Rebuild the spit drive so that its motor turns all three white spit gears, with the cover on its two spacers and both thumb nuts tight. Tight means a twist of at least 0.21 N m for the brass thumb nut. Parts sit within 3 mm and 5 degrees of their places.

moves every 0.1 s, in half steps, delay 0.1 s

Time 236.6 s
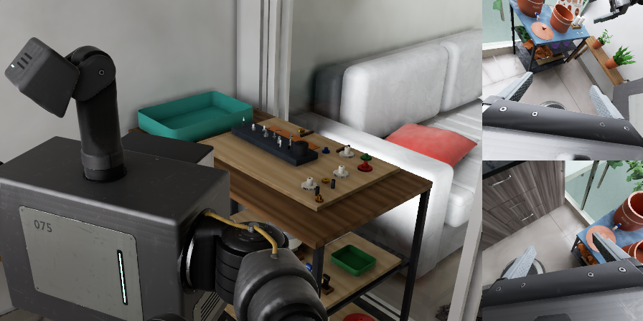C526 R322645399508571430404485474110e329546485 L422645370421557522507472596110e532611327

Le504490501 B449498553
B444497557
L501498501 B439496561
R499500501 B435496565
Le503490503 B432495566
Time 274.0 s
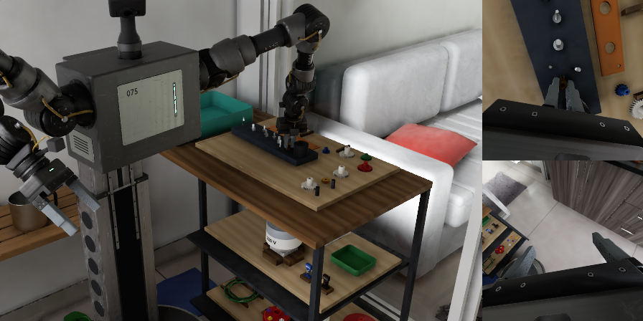C526 R424645484568571482489485402110e347546521 L547720739495596529598499518014e556593701

Le503506497
L500502500500500500500
hold
L500488500
L500466500
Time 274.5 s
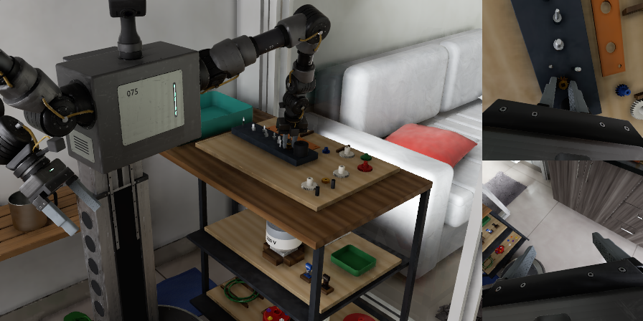C526 R424645484568571482489485402110e347546521 L547721739495596529598500518024e556594700

L506440497500506500500
L514420494500516500500e492436455
L532422489500528500506e494438448
L553440481501534501500
L570462474501540501500
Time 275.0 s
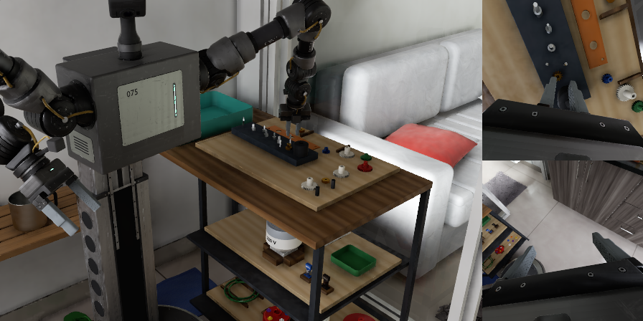C526 R423646484568571482489485402110e347546522 L551705737499596529600500505029e555583692

L578478471501540501500
L582488470500542500500
L584492468501542499500e510500468
L582498470501542499500e508502480
L584500468501542499500e503502497
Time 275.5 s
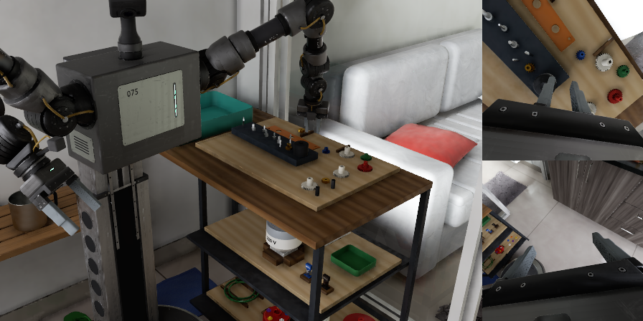C526 R424645484568571482489485402110e347546522 L569701730508595529596500471030e555578683

L585506467501542499500
L584508468501540499500
L581512468500540500500e505516510
L582514467500542500500
L581516465500542497500
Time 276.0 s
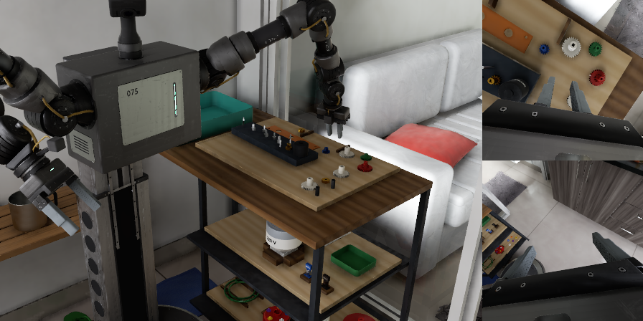C526 R424646484568571482489485402110e347546521 L590703722518595525580501440030e557580682

L579520470500542497500e512530508
L578524468501540499500e511536518
L577530470501542499500
L571536470500540497500e511548521
L558544475500538497500e511554524
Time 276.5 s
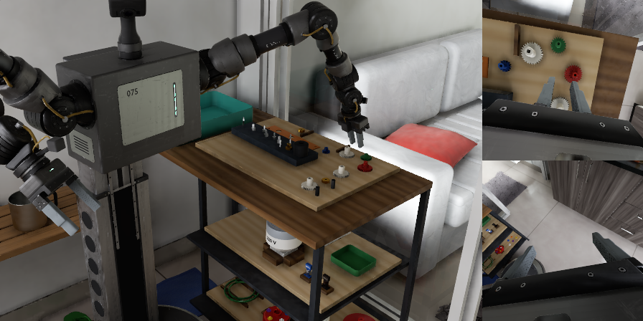C526 R424645484568571482489485402110e347546521 L609709714527595518555501416030e560588685

L542544481500530497500e508552527
L524536489501520499500e505540521
L510526495500510500500e501528520
L501520499e499520518
L500514500
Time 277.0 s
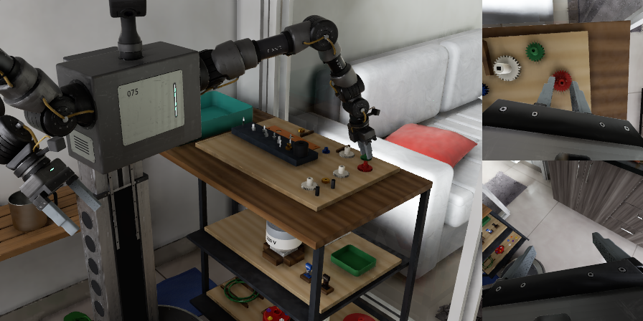C526 R424645484568571482489485402110e347546522 L617717711530595513538500407030e561599690

hold
L500502500
hold
hold
L500512500e496512516
L500524500e495522523
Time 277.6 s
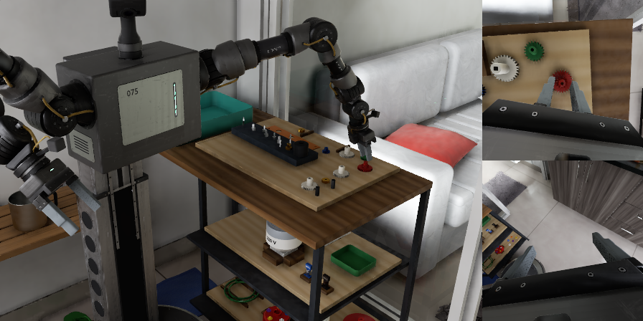C526 R424645484568571482489485402110e347546521 L617719711530594513538500408030e561600692

L500532500e498532523
L501528499e498524514
L499518499
L499506499
hold
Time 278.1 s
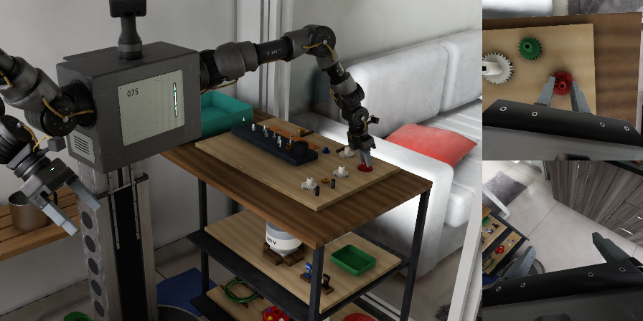C526 R424645484568571482489485402110e347546522 L617725711530595513538500408030e561606696

L499500501500500500470
hold
hold
hold
hold
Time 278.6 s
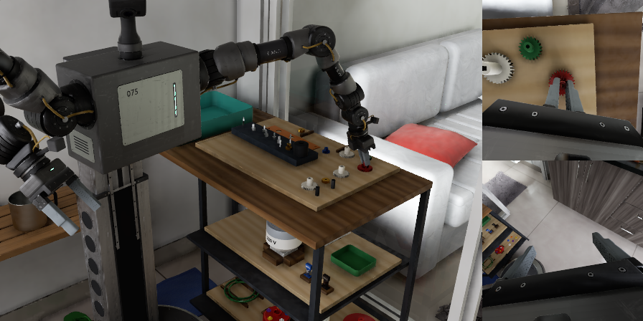C526 R424645484568571482489485402110e347546522 L617725711530595513538500407012e561606696

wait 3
L497476500
L492450503500496500500
L471422511500492500500
L444412522500488500500e464404519
L419414535500486500500e457400517
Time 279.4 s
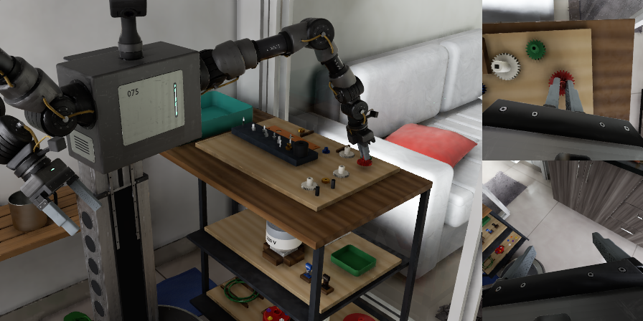C526 R424645484568571482489485402110e347546522 L615717712530594513540500408012e558598698

L407428542500484500500e454408515
L397444547500484500500e454420515
L394454547500484500500
L390462549501484501500
L387466549500484503500
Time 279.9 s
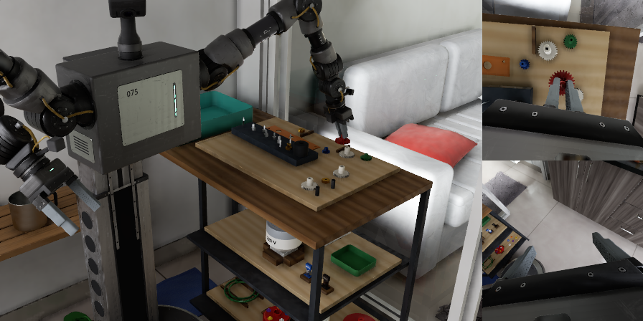C526 R424645484568571482489485402110e347546522 L593700721529594517551499414012e548577702

L386472550500484503500
L387478549500484500500e461464519
L386484550500484500500e465474520
L386492550500484500500
L386502550500486500500
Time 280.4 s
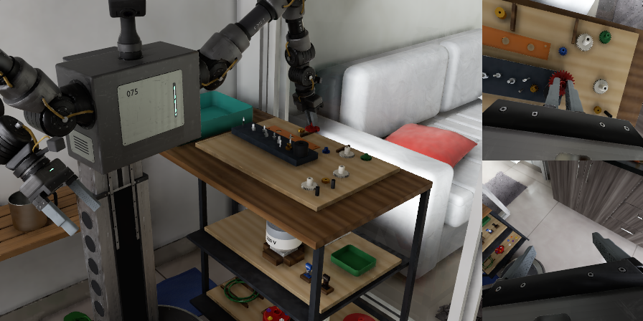C526 R424645484568571482489485402110e347546522 L565694733526594521562500422012e537567707

L389514547500486500500
L406538541499486501500
L428558531500486503500
L458560519
L485548508
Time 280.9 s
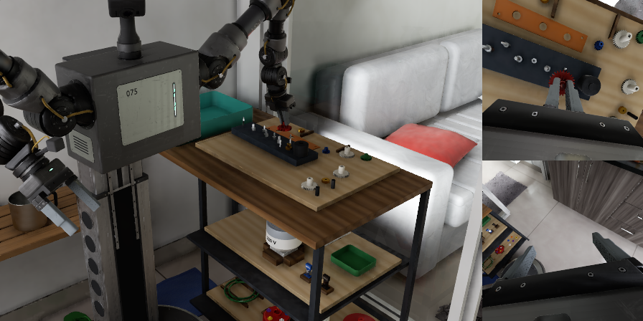C526 R423645484568571482489485402110e347546521 L541700744523595523571500430012e532572718

L499532501
L501520499
L499508499
L499504499
hold
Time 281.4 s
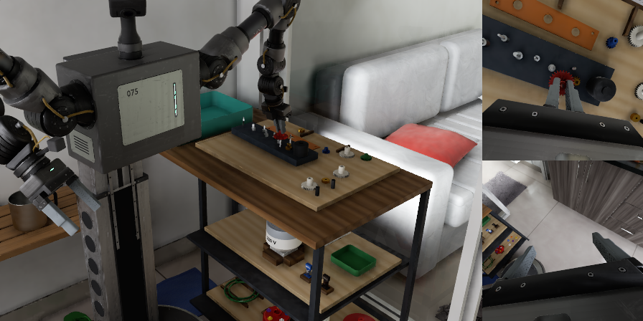C526 R424645484568571482489485402110e347546522 L539707745522595524572500431012e534579722

hold
hold
L501508499
L501514499
L501518499
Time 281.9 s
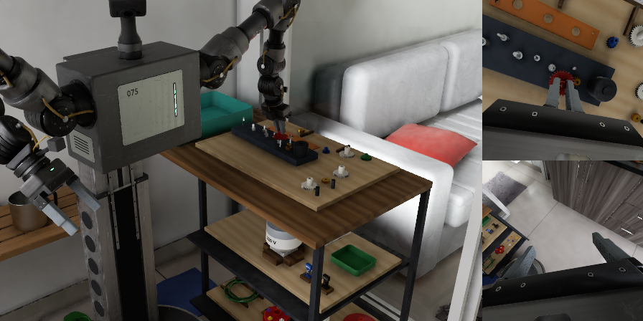C526 R424645484568571482489485402110e347546521 L539708745522595524572500431012e534580722

L500518500
L500520500
L500520500
L500520500
L500522500
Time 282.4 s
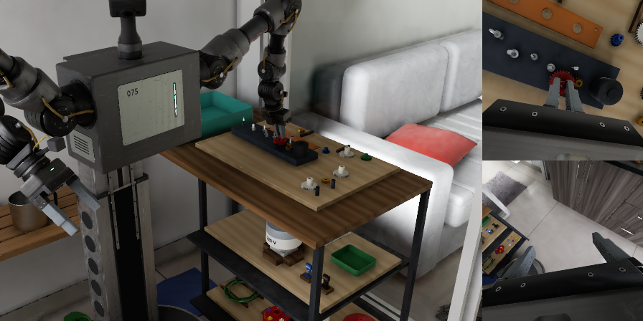C526 R424645484568571482489485402110e347546522 L539713745522595524572500431012e535584724

L500522500
L500520500
hold
L500506500
L500502500
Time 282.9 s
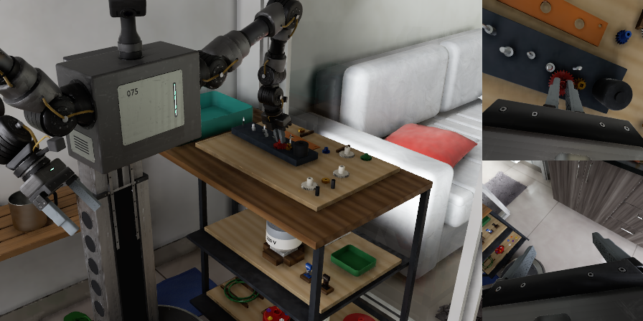C526 R424645484568571482489485402110e347546522 L539718745522595524572500431012e536589725

hold
hold
L500502500500498500510
hold
hold
hold
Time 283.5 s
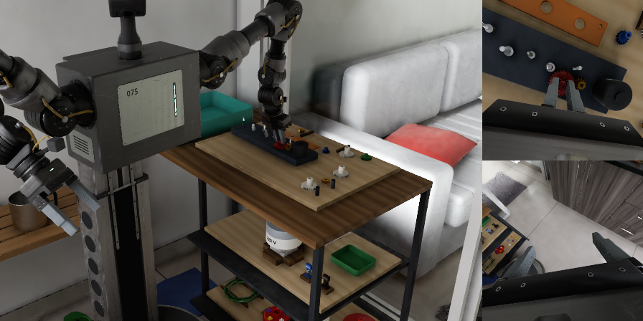C526 R424645484568571482489485402110e347546521 L539718744522594524573500431023e536589725

L500486500500502500500
L501464499
L523444499500504500515
L557438498500508500500
L590444496500512500500
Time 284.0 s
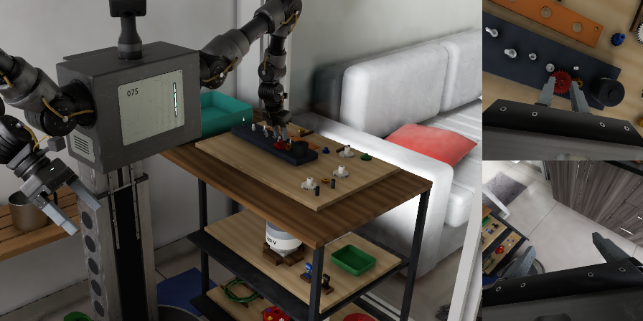C526 R424645484568571482489485402110e347546522 L541712744523594524572500430036e535583723

L609464494500512500500
L619482495500512500500e519492474
L622494495500512500500
L622502495500512497500
L622508495500512497500
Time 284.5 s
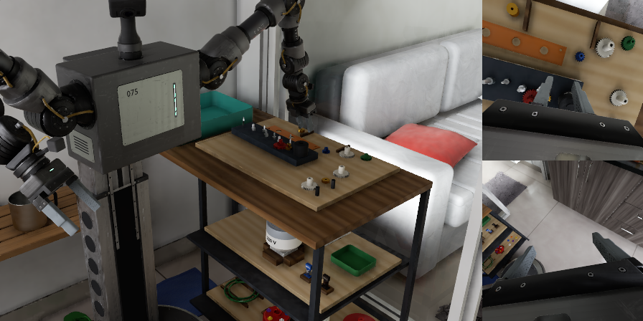C526 R424645484568571482489485402110e347546522 L566704743525594521564500424037e537577717

L620516496501512499500
L620522493500512500500
L612532494500512500500
L602542496501512499500
L575546498501510499500
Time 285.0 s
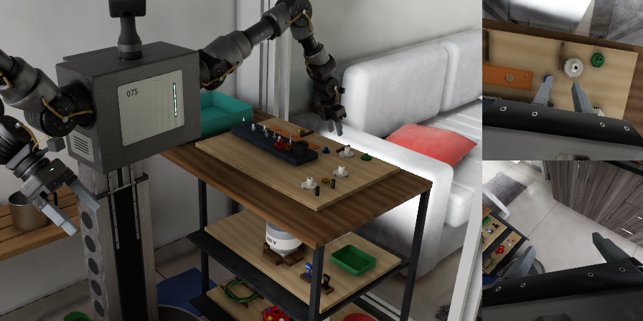C526 R424645484568571482489485402110e347546522 L595708742527594519556500417037e544589717

L540540498
L514530499
L503522500
L499514499
hold
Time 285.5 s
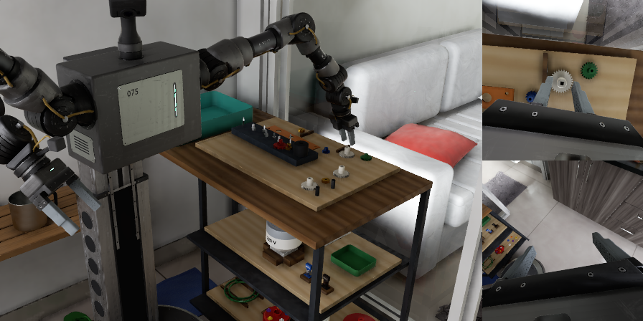C526 R424645484568571482489485402110e347546522 L605717742528594518553500415037e546602719

L500502500500502500500
hold
hold
L499514499
L501528499
